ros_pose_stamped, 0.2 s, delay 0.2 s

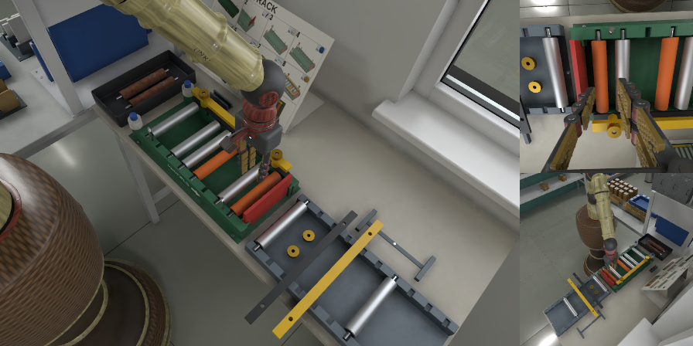R 486 -356 943, 0 1 -100, 17 98 1, 35. Camera 58 -618 1694, 48 27 -84, 57 -82 6
pose: {position: {x: 0.4856, y: -0.3558, z: 0.9427}, orientation: {x: 0.088, y: 0.996, z: 0.005, w: 0.000}}
gripper: {position: 0.0349}

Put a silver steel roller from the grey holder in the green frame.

pose: {position: {x: 0.4636, y: -0.4507, z: 0.9317}, orientation: {x: 0.088, y: 0.996, z: 0.000, w: 0.000}}
